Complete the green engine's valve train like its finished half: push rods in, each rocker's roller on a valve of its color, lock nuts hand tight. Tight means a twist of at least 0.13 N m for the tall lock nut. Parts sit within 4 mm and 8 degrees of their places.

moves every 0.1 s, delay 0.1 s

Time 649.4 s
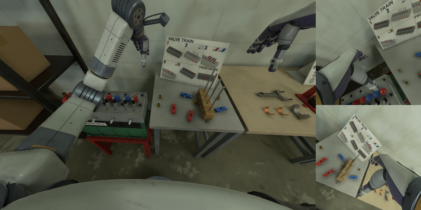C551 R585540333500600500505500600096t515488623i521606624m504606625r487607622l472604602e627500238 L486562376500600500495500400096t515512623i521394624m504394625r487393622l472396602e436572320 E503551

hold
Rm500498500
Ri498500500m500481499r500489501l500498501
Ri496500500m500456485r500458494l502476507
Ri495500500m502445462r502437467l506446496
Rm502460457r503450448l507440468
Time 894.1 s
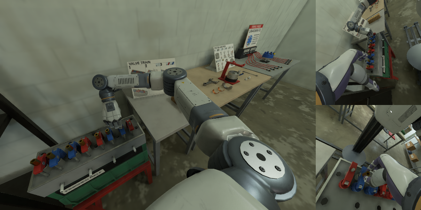C541 R453607336500600500522500403003t514533623i516558625m507544567r490540559l479540553e523552352 L390557252500600500451500413096t515512623i521394624m504394625r487393622l472396602e374567176 E460540

R500500501500552501500t504525490m500500497l500501498
R500500501500552501500e549495505 Le500499498
R500500501500551501500m500501497r500501499l500501499
R500500501500551500500
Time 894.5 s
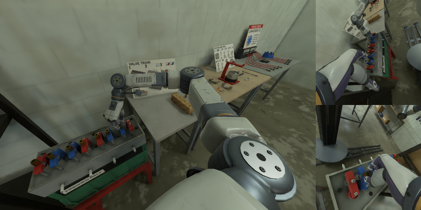C541 R453607336501600500442501419004t514533623i516558625m507545564r490541557l478542551e542551354 L390557252500600500451500413096t515512623i521394624m504394625r487393622l472396602e374567176 E460540

R501500501500551501500e540485496
R501500501500547501500t505525490r500501499
R501499501500542501500e521477495
R501500500500537500500
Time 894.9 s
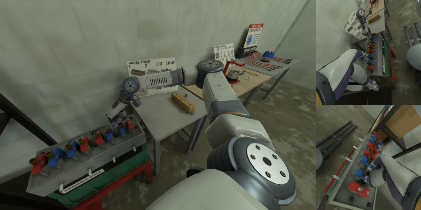C541 R453606337501600500406500465004t514533623i516558625m507545563r490542556l478542551e555543352 L390556252500600500451500413096t515512623i521394624m504394625r487393622l472396602e374566176 E460540

R501500500500535501500
R501500500500534500500e503493498
R502500499501535499500e500507501
R501500499501538499500
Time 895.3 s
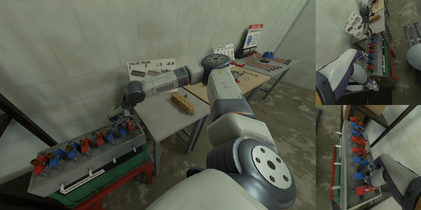C541 R453606337501600499401501515003t513533623i516559625m507545563r490542556l478542551e557541352 L390556252500600500451500413096t515512623i521394624m504394625r487393622l472396602e374566176 E460540

R501500500501542500500
R501500499501542500500
R501500499501542500500t507524490r499501499
R501500499501540500500
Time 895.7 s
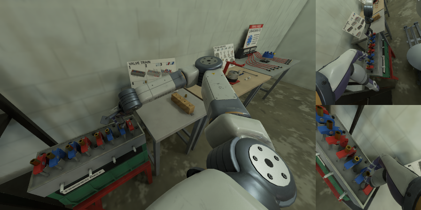C541 R453606337499600499432500574003t513533623i516559625m507545563r490543556l478542551e547542353 L390556252500600500451500413096t515512623i521394624m504394625r487393622l472396602e374566176 E460540

R501500499500537499500e464494500
R501500499500533499500
R501500499501528499500
R502500499501522499500
